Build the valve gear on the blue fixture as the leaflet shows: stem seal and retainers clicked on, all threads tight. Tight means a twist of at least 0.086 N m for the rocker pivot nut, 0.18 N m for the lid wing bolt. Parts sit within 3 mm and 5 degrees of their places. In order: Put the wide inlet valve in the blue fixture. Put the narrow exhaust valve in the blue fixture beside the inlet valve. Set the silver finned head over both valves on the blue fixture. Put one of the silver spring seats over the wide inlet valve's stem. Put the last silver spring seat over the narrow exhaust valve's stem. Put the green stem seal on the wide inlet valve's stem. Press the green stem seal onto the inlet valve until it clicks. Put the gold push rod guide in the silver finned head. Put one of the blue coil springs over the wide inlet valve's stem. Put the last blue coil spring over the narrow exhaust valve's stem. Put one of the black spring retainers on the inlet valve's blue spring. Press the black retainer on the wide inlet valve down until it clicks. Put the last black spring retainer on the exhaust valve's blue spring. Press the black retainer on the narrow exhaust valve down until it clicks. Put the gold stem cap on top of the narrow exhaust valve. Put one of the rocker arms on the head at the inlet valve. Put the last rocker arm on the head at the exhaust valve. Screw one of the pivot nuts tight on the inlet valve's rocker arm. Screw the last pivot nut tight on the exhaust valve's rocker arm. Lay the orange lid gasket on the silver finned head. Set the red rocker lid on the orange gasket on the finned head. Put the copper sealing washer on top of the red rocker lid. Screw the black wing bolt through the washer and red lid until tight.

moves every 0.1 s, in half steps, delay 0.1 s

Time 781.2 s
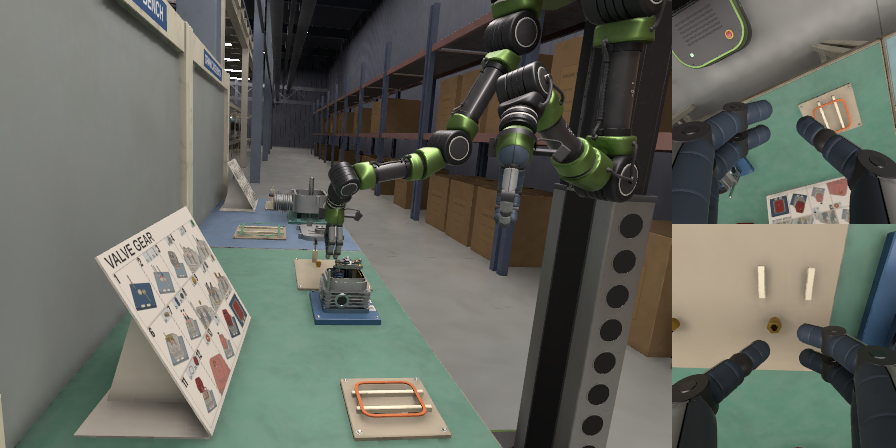C510 R503578571498600499533500406023t500480645i512519647m488520647e587495583 L578522441500600500461500408020t500519645i512482646m488482647e652506495

R485530519502422499500
R492522512500450500500
hold
hold
hold
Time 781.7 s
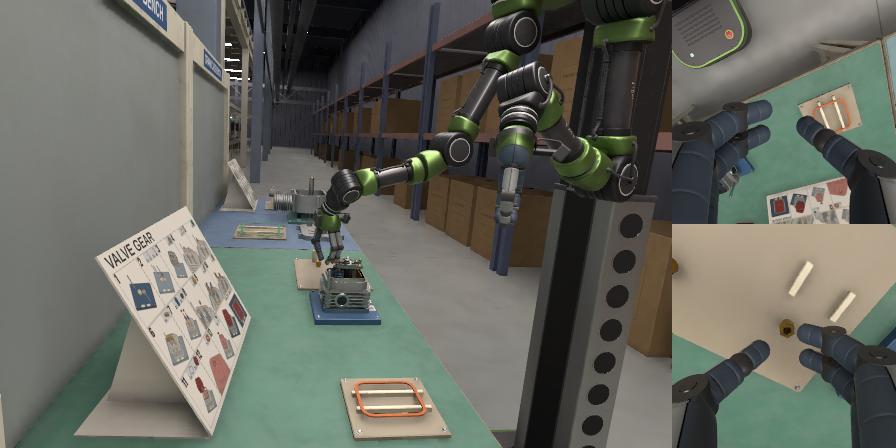C510 R500583574501600500570500429023t500480645i512519647m488520647e589497586 L578522441500600500462500408020t500519645i512482646m488482647e652506495

hold
R502518499
R500536497498500501500
R500550497
R500550500
R501542502
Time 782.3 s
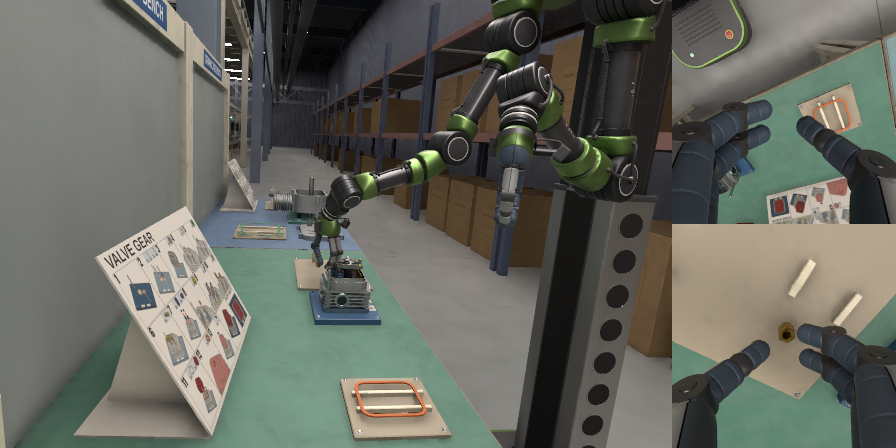C510 R500587573500600500570500429023t500480645i512519647m488520647e587496585 L578522441500600500461500408020t500519645i512482646m488482647e652506495

R501530502
R503518500
hold
hold
hold
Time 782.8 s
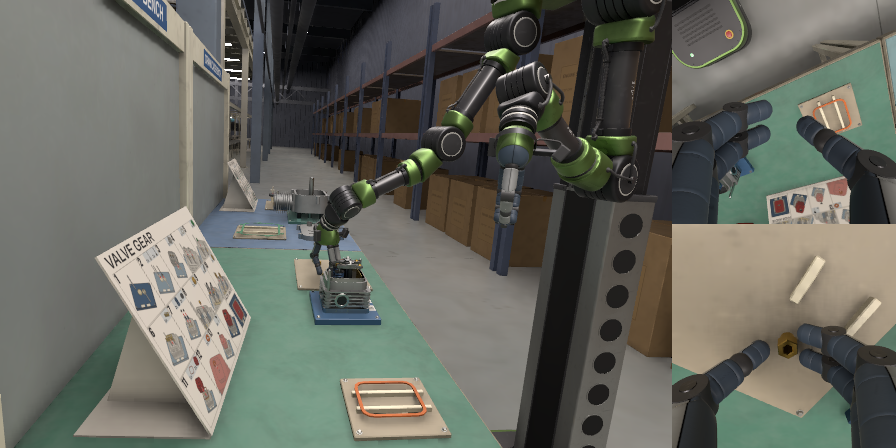C510 R499594573500600500570500429023t500480645i512519647m488520647e582493584 L578522441500600500461500408020t500519645i512482646m488482647e652506495

hold
Rt500504500i500495500m500495500
hold
Rt500504500i500495500m500495500
Rt500504500i500495500m500495500
Rt500504500i500495500m500495500
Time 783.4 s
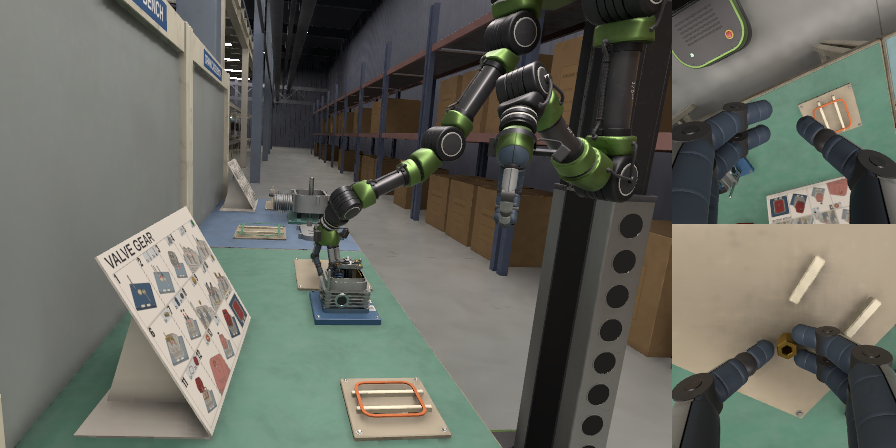C510 R499594573500600500570500429014t500484645i512514647m488515647e582493584 L578522441500600500461500408020t500519645i512482646m488482647e652506495

Rt500504500i500495500m500495500
Rt500499500i500494500m500495500
Rt500499500i500500499m500494500
Rm500493499
Rt500503499i500497499m500498499
Rt500506498i500494499m500499498
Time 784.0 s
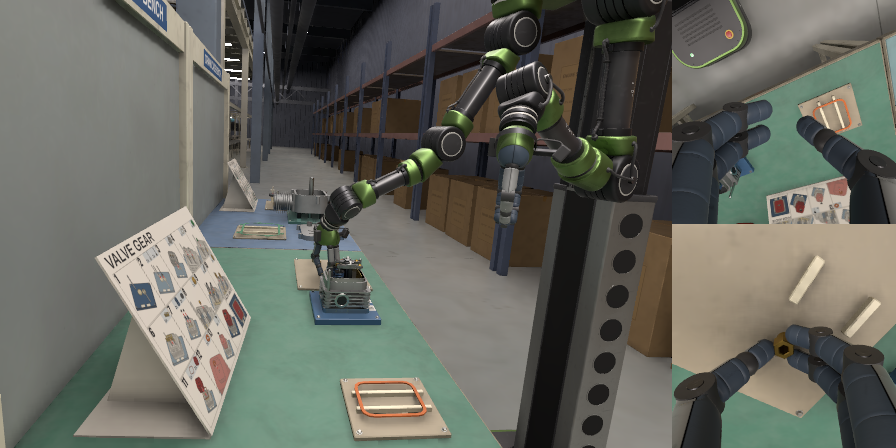C510 R499594573500600500570500429009t500484646i512510647m488509648e582493584 L578522441500600500462500408020t500519645i512482646m488482647e652506495

Rt500505498i500495499
Rm500498499
hold
R501492502
R501486502
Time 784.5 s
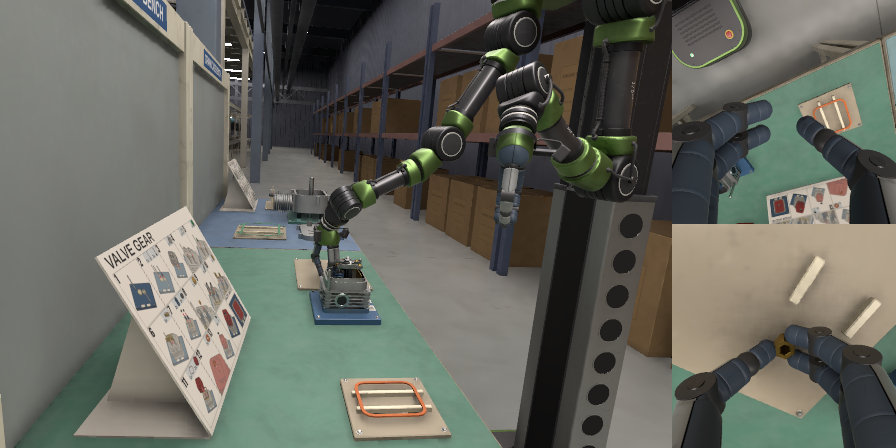C510 R499594573500600500570500429007t500485645i512509647m488510647e582493584 L578522441500600500461500408020t500519645i512482646m488482647e652506495

R501472502
R503458500
R503456500
R504470502
hold
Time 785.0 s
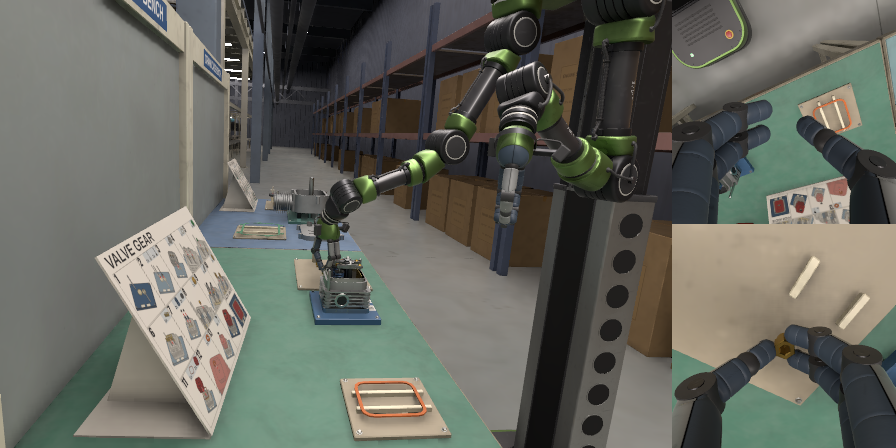C510 R499589573500600500570500429007t500485645i512509647m488509647e586495585 L578522441500600500461500408020t500519645i512482646m488482647e652506495

hold
hold
R505472485500490500500
R511444464500478500500
R522418428500458500500
